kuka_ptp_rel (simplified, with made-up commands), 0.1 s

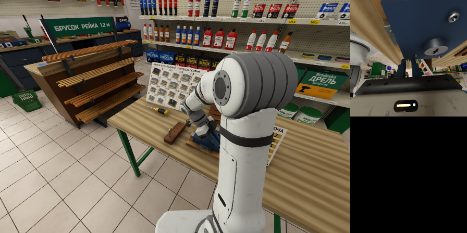R joints -9 15 120 -33 82 -33, 395 -67 77, -40 -61 -69, 84 -54 -1, 15. Torso joints 342. Base. Camera 9 148 563, 77 -2 -64, -3 -100 0

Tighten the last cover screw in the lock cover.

PTP_REL {A1 0.00, A2 -0.83, A3 -0.69, A4 0.09, A5 1.31, A6 -0.84}
